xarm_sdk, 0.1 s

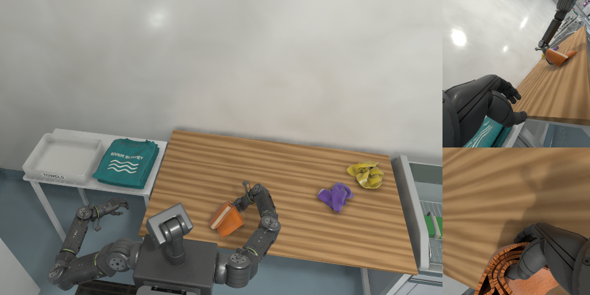R 573 -137 55, -50 82 -28, 49 0 -87, 50, tips 12 7 104, 17 71 105, 3 68 105, -11 70 102, -23 70 92. L 435 368 125, 39 -42 -82, -56 60 -58, 24, tips 12 -21 104, 18 -58 105, 3 -58 105, -11 -58 102, -23 -60 92. Base. Camera -529 -192 1651, 69 7 -72, 13 -99 3
right.set_servo_cartesian([573.3, -136.9, 54.8, -107.6, -23.6, 38.5])
right.set_gripper_position(522)
right.move_thumb(12.2, 7.3, 104.3)
right.move_index(17.3, 70.6, 104.9)
right.move_middle(3.2, 68.3, 105.2)
right.move_ring(-10.7, 70.4, 101.9)
right.move_little(-23.5, 70.3, 92.4)
left.set_servo_cartesian([434.7, 368.2, 124.9, -144.7, -0.1, -137.2])
left.set_gripper_position(256)
left.move_thumb(12.4, -21.1, 104.0)
left.move_index(17.8, -58.0, 105.3)
left.move_middle(3.3, -58.1, 105.1)
left.move_ring(-10.8, -58.2, 102.4)
left.move_little(-23.0, -60.1, 91.8)
base.move(0.0, 0.0, 0.0)

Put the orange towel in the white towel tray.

right.set_servo_cartesian([575.4, -137.9, 58.3, -108.1, -23.8, 38.7])
right.set_gripper_position(516)
right.move_thumb(12.4, 8.7, 104.3)
right.move_index(17.3, 70.3, 105.4)
right.move_middle(3.0, 70.5, 105.8)
right.move_ring(-10.7, 70.2, 102.2)
right.move_little(-22.6, 72.0, 92.2)
left.set_servo_cartesian([434.7, 368.1, 124.9, -144.7, -0.1, -137.2])
left.move_thumb(12.6, -21.0, 104.0)
left.move_index(17.7, -57.5, 105.3)
left.move_middle(3.3, -58.4, 105.1)
left.move_ring(-10.8, -57.6, 102.4)
left.move_little(-22.6, -59.8, 91.8)
